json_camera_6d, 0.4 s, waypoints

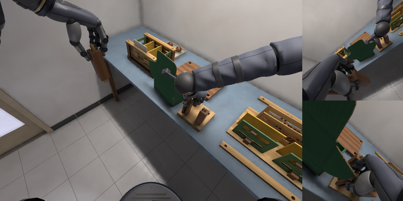R 175 5 623, 0 62 78, 73 -54 43, 27, tips 15 25 124, 21 67 125, 4 68 125, -12 62 122, -28 63 109. L -160 -136 384, 0 62 78, -75 51 -41, 25, tips 15 -25 124, 21 -65 125, 5 -65 126, -12 -59 122, -28 -61 109. Base. Head 0 52. Camera 608, 0 -62 -78
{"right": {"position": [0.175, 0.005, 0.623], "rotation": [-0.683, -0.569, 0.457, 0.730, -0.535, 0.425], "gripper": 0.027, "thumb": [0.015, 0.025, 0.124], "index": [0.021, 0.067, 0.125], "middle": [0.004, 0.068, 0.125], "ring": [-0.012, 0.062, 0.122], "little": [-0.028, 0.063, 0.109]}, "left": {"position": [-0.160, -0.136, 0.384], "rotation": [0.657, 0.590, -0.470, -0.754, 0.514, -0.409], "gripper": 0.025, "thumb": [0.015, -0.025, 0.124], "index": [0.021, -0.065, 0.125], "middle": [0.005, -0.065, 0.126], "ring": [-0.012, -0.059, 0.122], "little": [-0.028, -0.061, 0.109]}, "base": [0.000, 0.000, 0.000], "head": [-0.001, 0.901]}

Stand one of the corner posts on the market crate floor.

{"right": {"position": [0.175, -0.001, 0.615], "rotation": [-0.683, -0.569, 0.457, 0.730, -0.535, 0.425], "gripper": 0.011, "thumb": [0.016, 0.043, 0.119], "index": [0.021, 0.057, 0.122], "middle": [0.004, 0.063, 0.123], "ring": [-0.012, 0.061, 0.122], "little": [-0.028, 0.063, 0.109]}, "left": {"position": [-0.160, -0.136, 0.383], "rotation": [0.657, 0.590, -0.470, -0.754, 0.514, -0.409], "gripper": 0.010, "thumb": [0.016, -0.042, 0.120], "index": [0.020, -0.055, 0.123], "middle": [0.005, -0.057, 0.123], "ring": [-0.012, -0.059, 0.122], "little": [-0.028, -0.061, 0.109]}, "base": [0.000, 0.000, 0.000], "head": [0.001, 0.901]}
